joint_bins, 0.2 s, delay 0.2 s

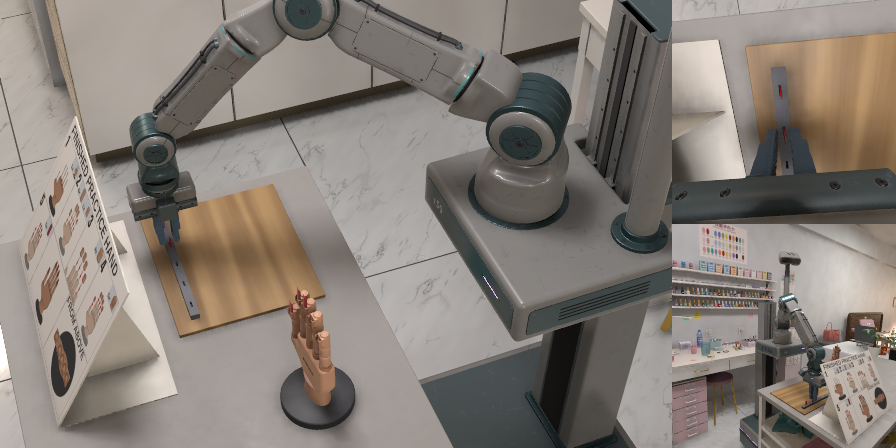R joints 40 62 23 80 -29 43 83, 600 -267 44, 1 0 -100, -100 1 -1, 14. Torso joints 602. Base. Camera 796 1143 1470, -24 -66 -71, -93 35 -1

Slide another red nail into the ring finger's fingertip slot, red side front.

128 128 128 128 128 128 128 26 128 128 128 128
